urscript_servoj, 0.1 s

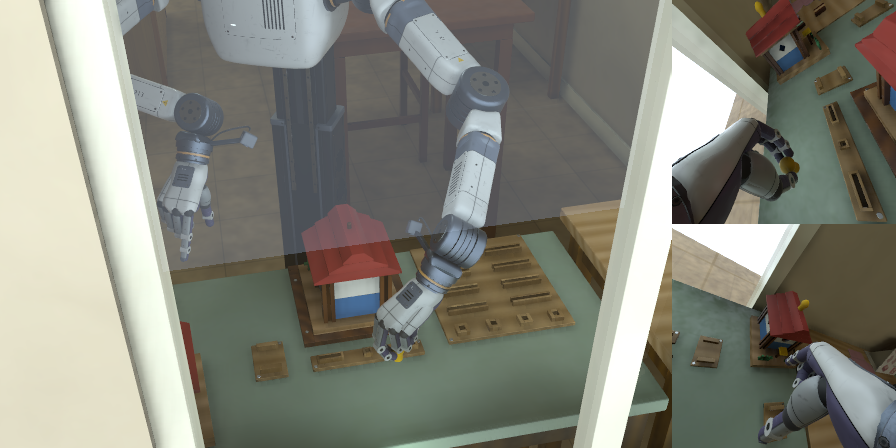R joints 78 16 -97 97 39 -78 90, 558 25 200, 0 0 -100, 100 0 0, 66, tips 15 -9 124, 15 100 125, 6 43 74, -10 40 66, -21 39 59. L joints 49 50 -59 53 105 -50 -62, 620 418 82, 0 0 -100, -73 69 0, 18, tips 15 -29 124, 24 -62 125, 6 -61 125, -10 -41 59, -21 -40 53. Torso joints 830. Base. Camera 1617 663 1066, -77 -27 -57, -30 95 -4
servoj([1.3563, 0.2814, -1.6973, 1.6932, 0.6869, -1.3684, 1.5630]) # right
rq_move(81) # right
set_thumb([0.015, -0.009, 0.124]) # right
set_index([0.015, 0.100, 0.125]) # right
set_middle([0.006, 0.043, 0.074]) # right
set_ring([-0.010, 0.040, 0.066]) # right
set_little([-0.021, 0.039, 0.059]) # right
servoj([0.8469, 0.8728, -1.0256, 0.9227, 1.8313, -0.8723, -1.0794]) # left
rq_move(208) # left
set_thumb([0.015, -0.029, 0.124]) # left
set_index([0.024, -0.062, 0.125]) # left
set_middle([0.006, -0.061, 0.125]) # left
set_ring([-0.010, -0.041, 0.059]) # left
set_little([-0.021, -0.040, 0.053]) # left
set_torso([0.830])
set_base([0.000, 0.000, 0.0000])

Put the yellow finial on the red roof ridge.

set_index([0.015, 0.102, 0.125]) # right
set_middle([0.006, 0.043, 0.073]) # right
set_little([-0.021, 0.040, 0.059]) # right
servoj([0.8943, 0.9606, -1.0317, 1.0754, 1.7756, -0.9021, -0.9105]) # left
rq_move(247) # left
set_thumb([0.015, -0.035, 0.123]) # left
set_index([0.024, -0.059, 0.124]) # left
set_middle([0.006, -0.058, 0.124]) # left
set_base([0.000, 0.000, -0.0003])
